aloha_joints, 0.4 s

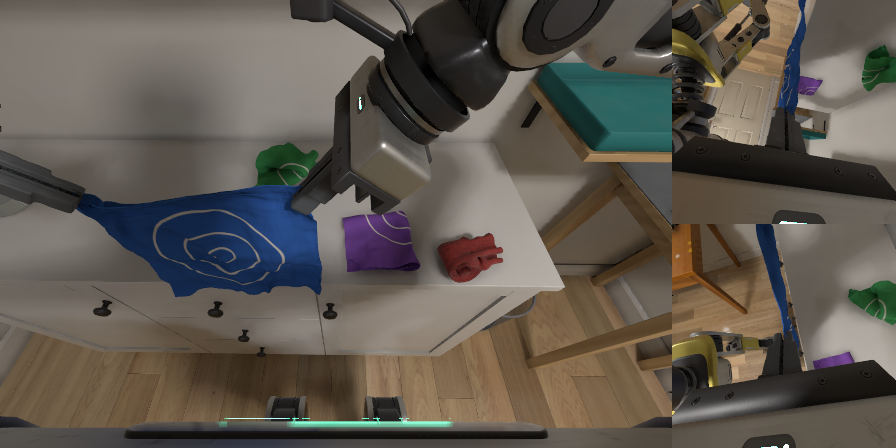R joints 95 37 -79 131 97 -60 8, 292 29 1080, 1 61 -79, 100 -2 0, 2. L joints 131 99 -117 122 134 -83 117, 296 270 1078, -1 -72 -69, 100 -1 1, 2. Torso joints 423. Base. Head 0 54. Camera 112 0 1286, 58 0 -81, 0 -100 0
[2.279, 1.721, -2.044, 2.125, 2.332, -1.452, 2.037, 0.02, 1.661, 0.639, -1.384, 2.289, 1.700, -1.046, 0.143, 0.02, 0.423, 0.000, 0.000, 0.000, 0.000, 0.948]

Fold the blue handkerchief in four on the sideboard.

[2.276, 1.738, -2.035, 2.140, 2.329, -1.463, 2.043, 0.00, 1.662, 0.643, -1.381, 2.307, 1.697, -1.045, 0.160, 0.00, 0.423, 0.000, 0.000, 0.000, 0.001, 0.948]
